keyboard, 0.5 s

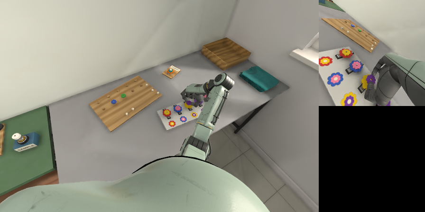R 183 698 531, -6 99 -8, -72 1 70, 13, tips 22 33 129, 23 77 131, 8 54 76, -13 51 68. Base. Head 24 54. Camera 740, 0 81 59, 100 0 0

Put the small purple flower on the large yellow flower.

> f9 x13
